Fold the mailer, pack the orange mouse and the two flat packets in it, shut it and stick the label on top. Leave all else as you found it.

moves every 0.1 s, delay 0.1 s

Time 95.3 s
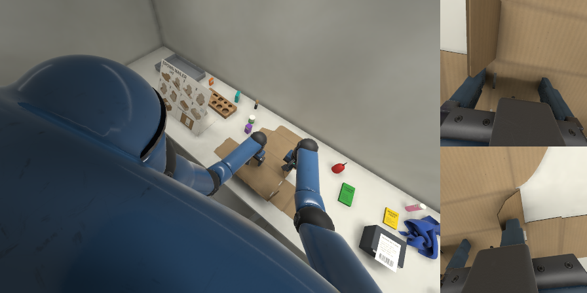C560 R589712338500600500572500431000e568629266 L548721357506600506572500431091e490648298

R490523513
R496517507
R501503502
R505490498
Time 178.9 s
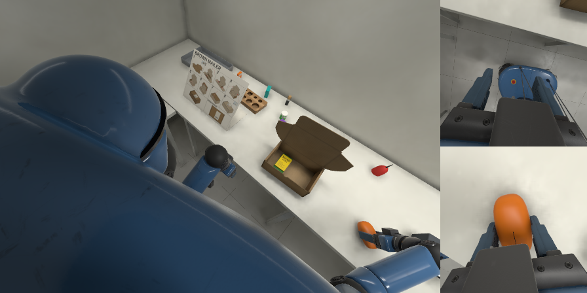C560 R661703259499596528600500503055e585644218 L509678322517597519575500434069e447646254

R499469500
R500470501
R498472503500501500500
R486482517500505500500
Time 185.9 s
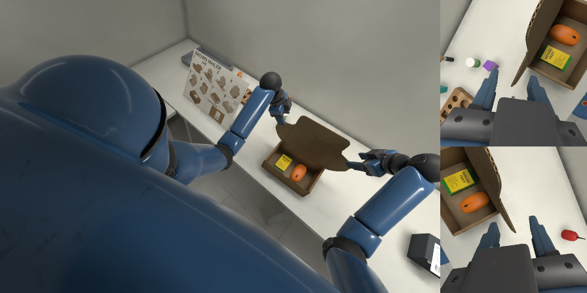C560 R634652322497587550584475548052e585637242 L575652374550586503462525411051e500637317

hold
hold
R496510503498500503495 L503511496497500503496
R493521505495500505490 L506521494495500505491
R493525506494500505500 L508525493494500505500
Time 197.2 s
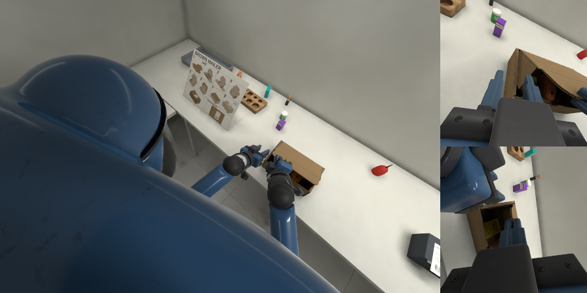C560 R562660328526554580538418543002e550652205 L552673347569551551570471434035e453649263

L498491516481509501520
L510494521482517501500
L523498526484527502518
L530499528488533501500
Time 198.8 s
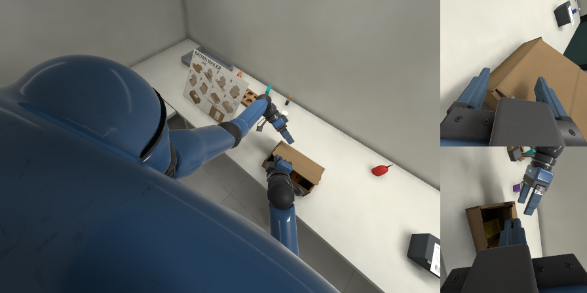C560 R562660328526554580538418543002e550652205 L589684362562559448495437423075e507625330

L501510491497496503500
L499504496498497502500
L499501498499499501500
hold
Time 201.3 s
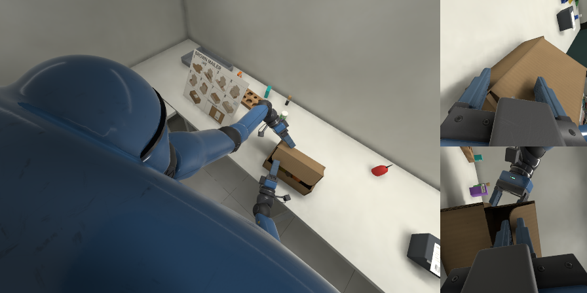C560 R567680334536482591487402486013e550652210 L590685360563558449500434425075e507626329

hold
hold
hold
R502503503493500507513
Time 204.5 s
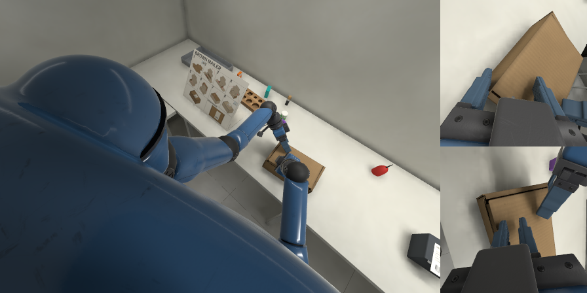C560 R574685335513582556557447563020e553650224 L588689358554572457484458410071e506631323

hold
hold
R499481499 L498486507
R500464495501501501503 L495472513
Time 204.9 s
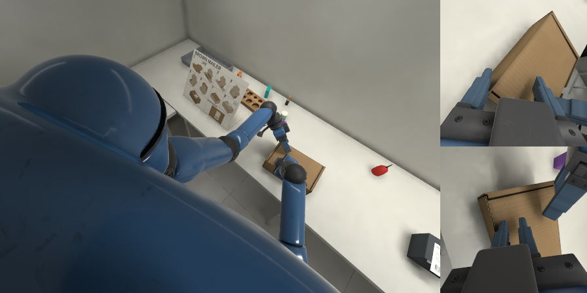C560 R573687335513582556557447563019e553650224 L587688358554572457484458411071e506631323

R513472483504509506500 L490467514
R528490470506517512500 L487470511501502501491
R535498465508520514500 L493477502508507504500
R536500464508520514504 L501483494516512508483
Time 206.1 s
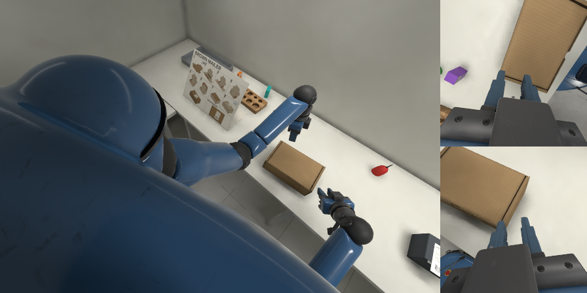C560 R614677294519571568598489483026e544651202 L586663356514599496446504416028e518630312

R536500465508521514500 L503493495511509506500
R535500465507521514500
R535500465507521514500
R535500465507521514503 L499500501
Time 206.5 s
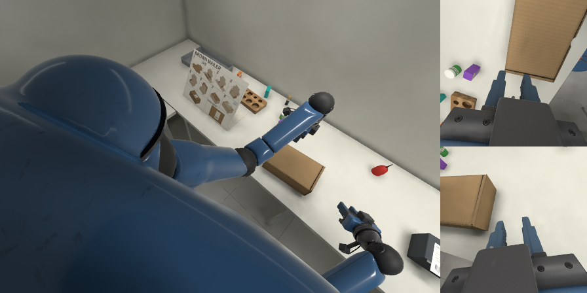C560 R628677280525568569589511457029e543651204 L587661354506599508437510423028e519630310

R537499465508521514500
R537500464508520515500
R536500464508520515500
R536499465507521515500
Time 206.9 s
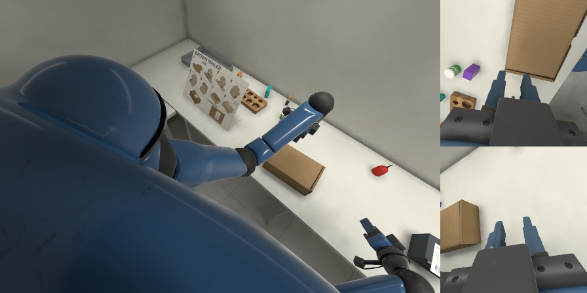C560 R646677262532565568563539433032e551652207 L587661354506599508437510423028e519630309

R536499465507521514500
R535500465507520514504
R536500465507520514500
R537499464508521515505
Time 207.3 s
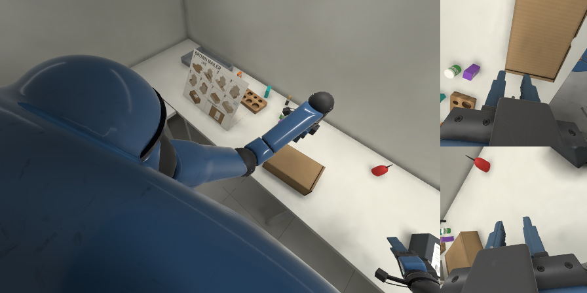C560 R663677246538566565528558424032e563651207 L587661354507599508437510423028e520630309

R536499464508521515500
R536499464507521514506
R535499464507521514500
R535499464507521514500
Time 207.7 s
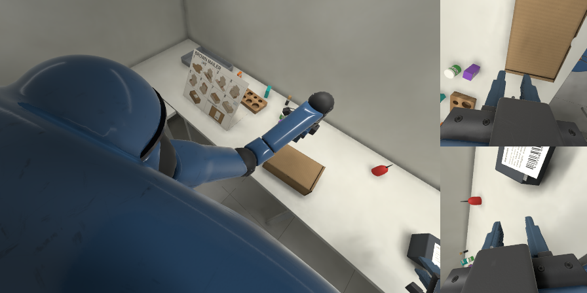C560 R679676230543567560489570429039e576648203 L587661354506599508437510423028e519630309

R536500464508521515500
R533500467507519514500
R520499480504512508500
R506499494
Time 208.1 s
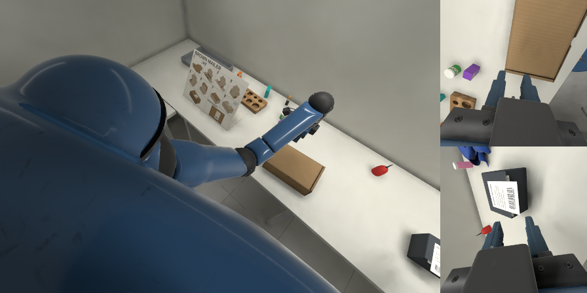C560 R692676217545570555458571444039e588643199 L587661354506599508437510423028e519630309

hold
hold
hold
hold
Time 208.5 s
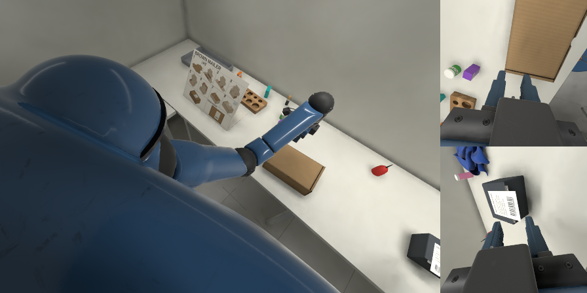C560 R694676215546571554454571446039e589643199 L587661354506599508437510423028e520630309

L501500499
R500501500
L500500500
hold
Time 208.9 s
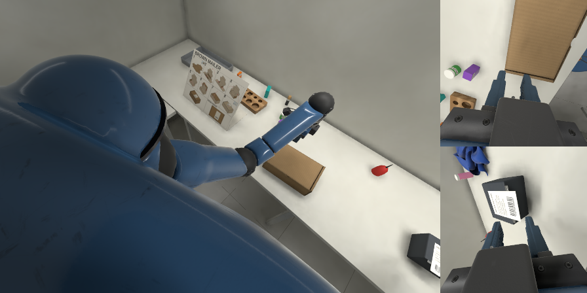C560 R694677215546571554455571446039e589643199 L587661354506599508437510423028e519630309

hold
R507510508 L500500500
R515521516500499500500
R518524518
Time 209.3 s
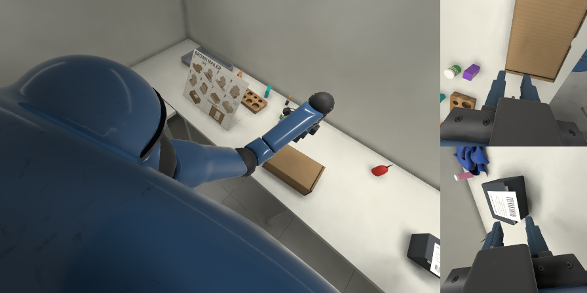C560 R696680218545571554455571446039e592641200 L587661354507599508437510423028e520630309

R517524518500499500500
R516523518
R514520517500500500497
R508508510
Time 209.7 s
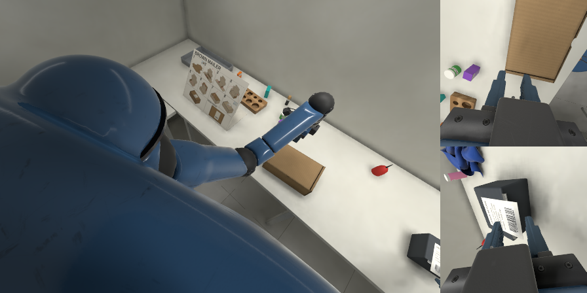C560 R703689225545571555455571445039e598638201 L587661354506599508437510423028e519630309

R502495503500500500493
R500489500
R500489499
R500493500
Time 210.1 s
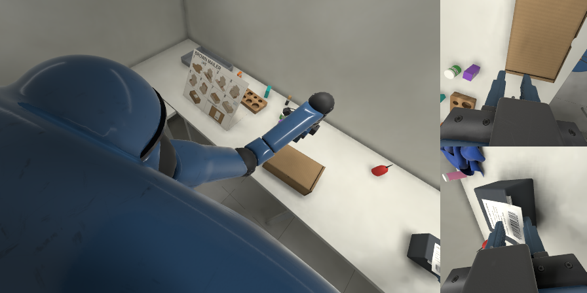C560 R705689228545571555455571445032e600637202 L587661354506599508437510423028e520630309

hold
hold
R500500500500500500467
hold
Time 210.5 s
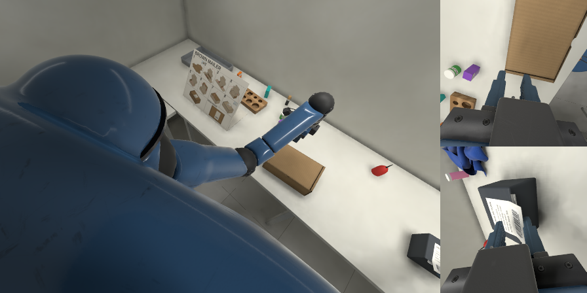C560 R705688228544571555455571445032e600637202 L587661354506599508437510423028e519630309

hold
hold
hold
hold
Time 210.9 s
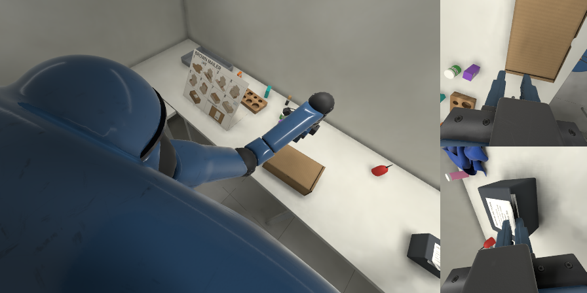C560 R705688228545571555455571445000e600637202 L587661354506599508437510423028e520630309

R499498499
R499484499
R499469499
R499461500
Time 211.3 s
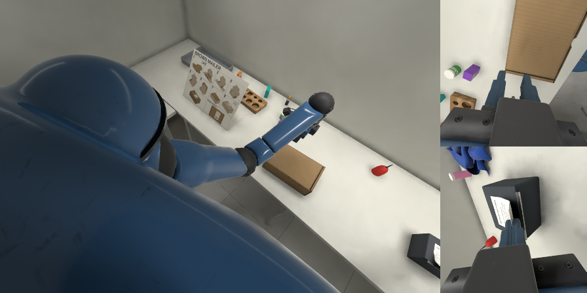C560 R705683228545571555455571445000e599637202 L587661354506599508437510423028e519630309

R500459501
R501458502
R502461502500500500500
R502476501
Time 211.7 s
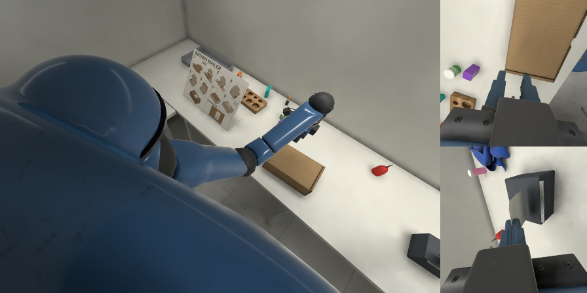C560 R705665228545571555455571445000e600637203 L587661354506599508437510423028e520630309

hold
R499499500
hold
hold
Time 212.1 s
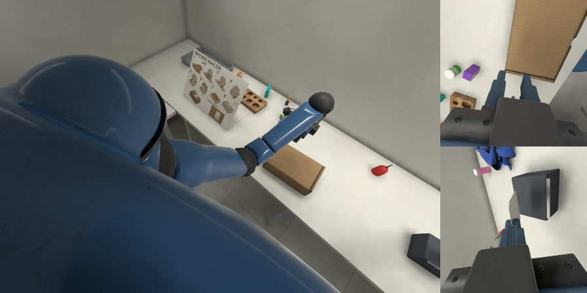C560 R706661228545571555455571445000e601636203 L587661354506599508437510423028e519630309

R484500514501500499500 L501500501
R468501528502500498500 L502500502
R462501534502500498500 L500499502
R462500533502500498500
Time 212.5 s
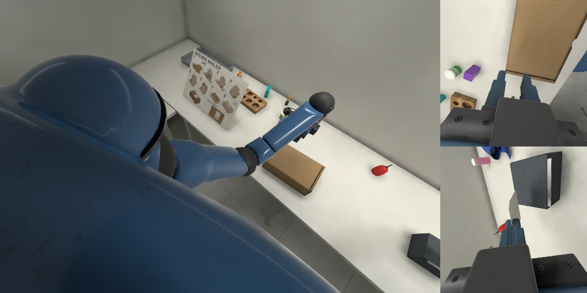C560 R694661238546569556457573447000e590642206 L587661354506599508437510423028e520629310

R462500533502500498500
R462500532503500499500
R463501532503500499500
R463501532502499498500
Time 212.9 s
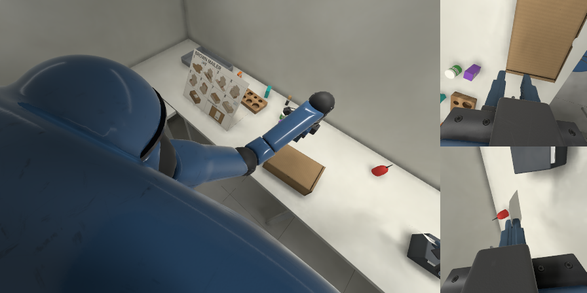C560 R677662253548566558458575449000e574649210 L587661354506599508437510423028e520629310

R463500532502499498500
R462501532503500499500
R462501532503500499500
R463500532502500498500
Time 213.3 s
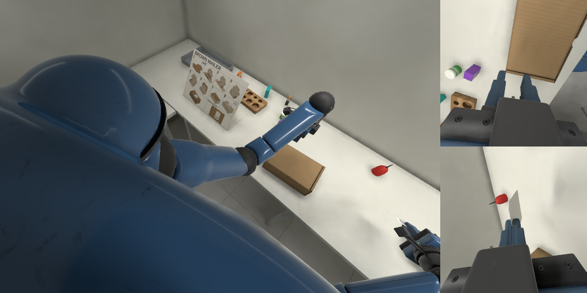C560 R661662267550562560460578452000e559651209 L587661354506599508437510423028e520629310

R463500532502500498500
R463501532503499498500
R463501533503499498500
R463500533502500499500
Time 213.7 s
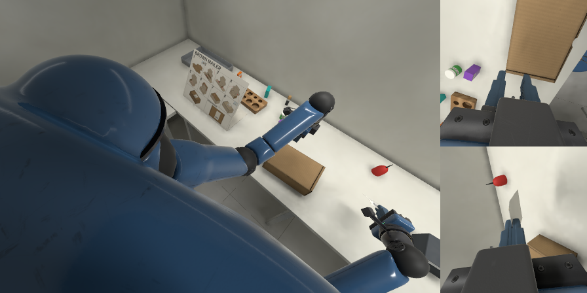C560 R644662281552559562463581454000e548652206 L587661354506599508437510423028e520629310

R462500532502500499500
R462501532503500498500
R462501532503499498500
R463500532502499498500
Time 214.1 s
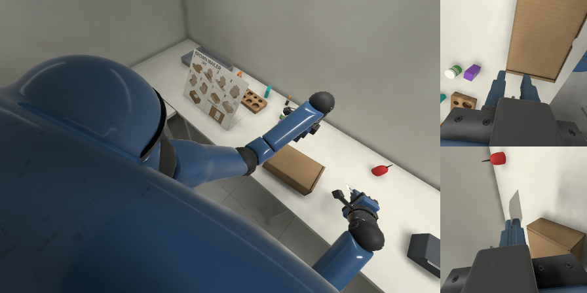C560 R627663296553555564465583457000e545651201 L587661354506599508437510423028e520629310

R463500532502500498500
R463501532502500499500
R463500533503499499500
R463501532503499499500
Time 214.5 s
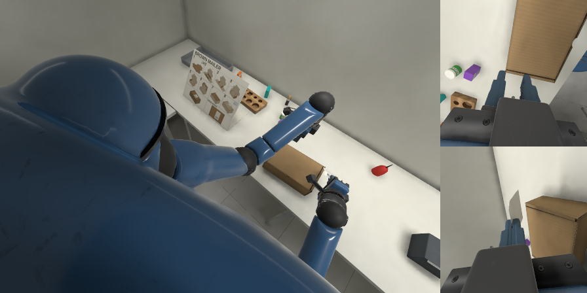C560 R611663310555552566467586460000e547652200 L587661354506599508437510423028e520629310

R463500532502500499500 L500500500
R462500532502500498500
R462501533502500498500
R465501530502500499500
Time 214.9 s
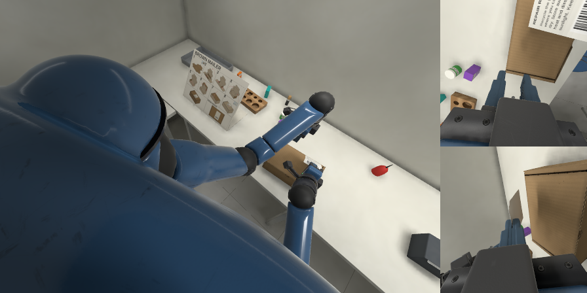C560 R594663325556548567470588463000e550652208 L587661354506599508437510423028e520629310

R479500518
hold
R500500500500499500500
hold
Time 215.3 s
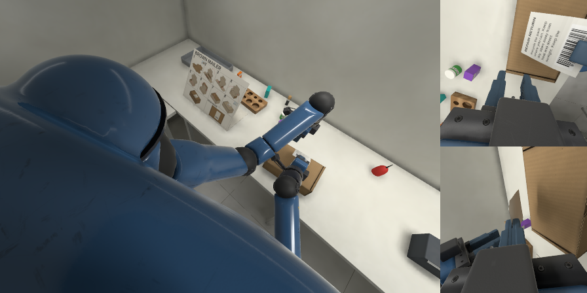C560 R588663329556547568470588464000e551652211 L588661354506599508437510423028e520629310

R500502499 L501502498
R500514500 L505513490499500501500
R499527500 L510525482497500502500
R499532498 L513531478496500503500
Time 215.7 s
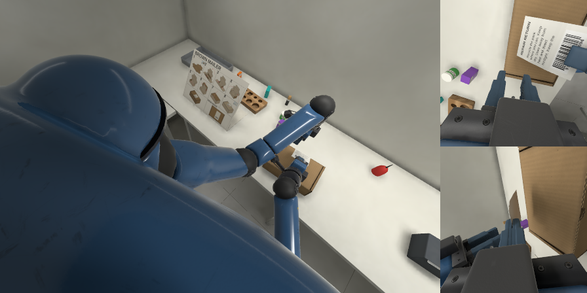C560 R588670329556547568470588464000e551652210 L590667350505600506437508423028e521630308

R498532497 L514531477497500503500
R497532496 L513530477497500503500
R496529495 L511529478497500502500
R497517497 L506525486498500501500
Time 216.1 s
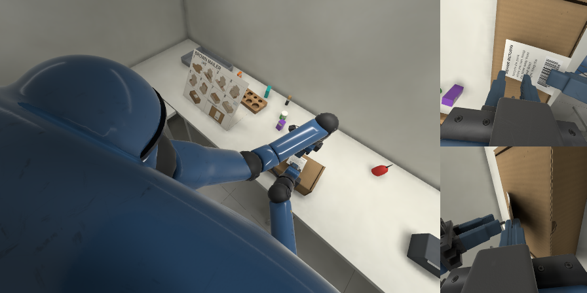C560 R587684328556547568470588464000e550652208 L596681340500600501437501423028e524629305

R499505499 L501522495
L499519498
R500500500500500500514 L498518498
L499511499
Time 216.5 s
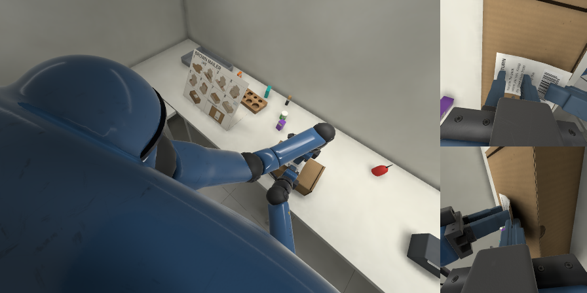C560 R587685328556547568470588463000e550652208 L596688339500600500437500423028e524629304

hold
hold
hold
hold
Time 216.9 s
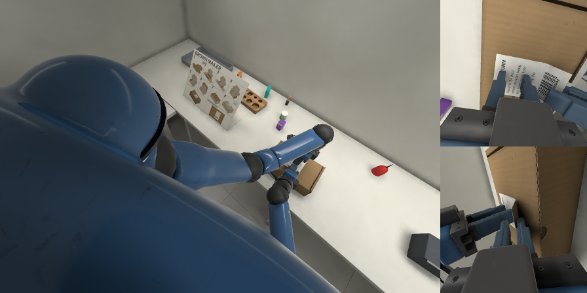C560 R587685328556547568470588464014e550652208 L596690339500600500437500423028e524629304

R499499499
R491491490 L500504500502500498500
R484484479500500500508 L499504500504500496500
R486488471 L499503500503500498500
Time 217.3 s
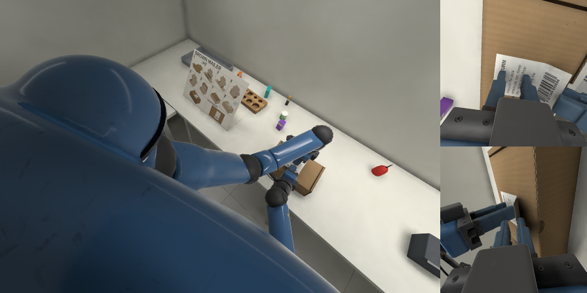C560 R583681323556547568470588464014e550652203 L596690338504600504437505423028e522631302

R492496468500500500516 L498502499
R495501467 L496495495500500500500
R496502470 L492489490
R497501482 L487491485
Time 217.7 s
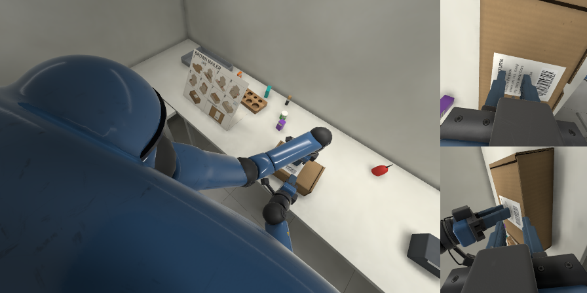C560 R580680310556547568470588464030e551651192 L594688337504600505437506423028e520632301

R498500494 L483500482
L489509488
L497512496
R501500501 L500509500
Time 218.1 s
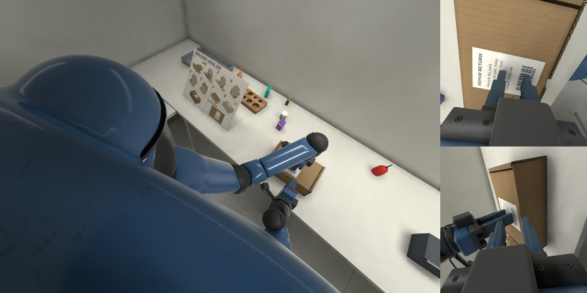C560 R580681307556547568470588464030e552650187 L590690331504600505437506423028e514638297

hold
hold
hold
R504495483500500500520 L497483502503500498503
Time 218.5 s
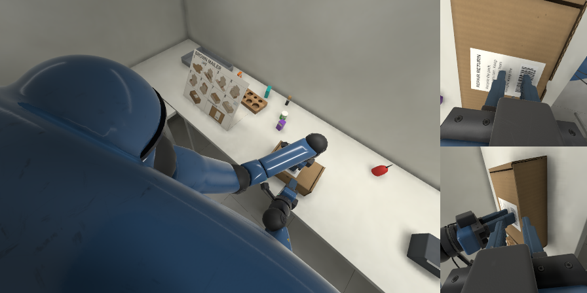C560 R580681307556547568470588464030e552650188 L590690331504600505437506423028e515638297

R507490466500500500540 L492465504505500496513
R507487460 L480463506507500494500
R507487463 L466470509509500493524
R504492478 L460475512509500493500
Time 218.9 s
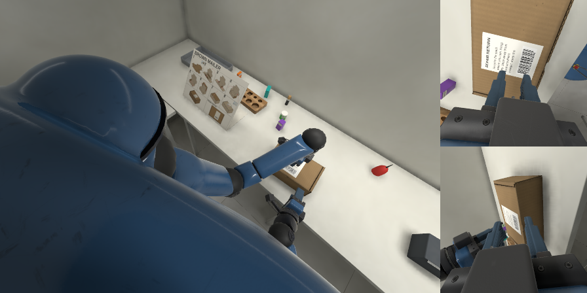C560 R582676293556547568470588464044e551646175 L583677333511599513438517424035e508641295

R501497494500500500500 L459478515509500493522
L459480516509500493500
L463481514508500494500
L478488508505500496500
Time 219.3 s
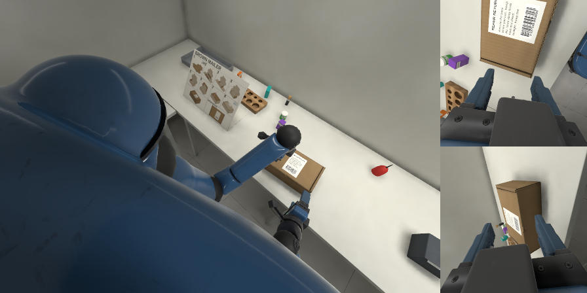C560 R583675290556547568470588464070e550644169 L566667339522594526440534427064e492648290

R500500499 L492496502
L499499500
hold
hold
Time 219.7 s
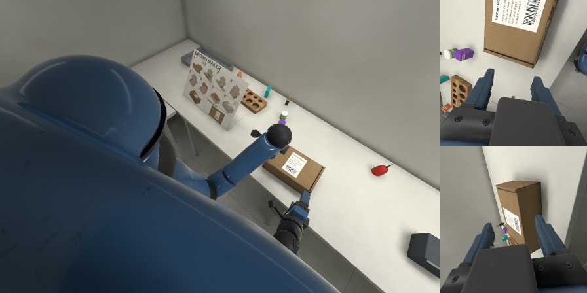C560 R583675290556547568470588464070e550644170 L562665340524593529441538428064e487649289

hold
L499500501
hold
L500500500
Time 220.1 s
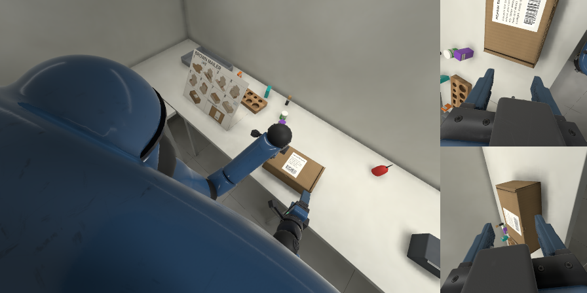C560 R583675290556547568470588464070e550644170 L562665341524593529441537428064e487649288

hold
hold
hold
hold
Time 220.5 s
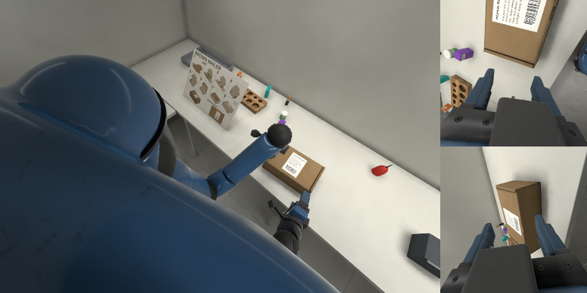C560 R583675290556547568470588464070e550644170 L562665341524593529441537428064e487649288

hold
hold
hold
hold
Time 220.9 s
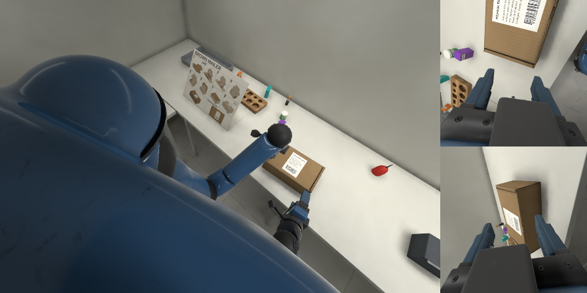C560 R583675290556547568470588464070e550644170 L562665341524593529441537428064e487649288

done
